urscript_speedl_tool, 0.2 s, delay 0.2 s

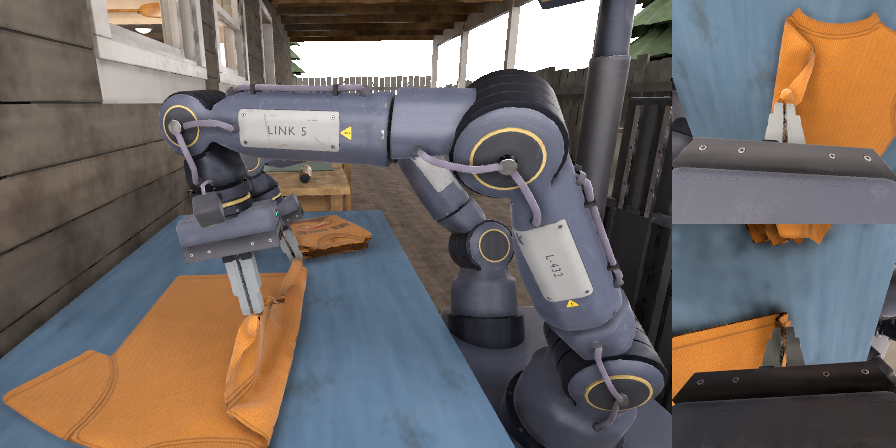R -93 312 827, 39 92 1, 92 -39 3, 4. L -110 239 469, 17 99 1, -98 17 -3, 3. Base. Camera 363, 0 28 96, 100 2 0

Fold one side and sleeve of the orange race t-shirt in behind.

speedl(in_tool([-0.003, 0.028, -0.003, 0.07, 0.00, -0.02]), a=5) # right
rq_move(242) # right
speedl(in_tool([-0.001, -0.087, -0.038, -0.09, 0.00, 0.00]), a=5) # left
rq_move(255) # left
set_base([0.000, 0.000, 0.00])
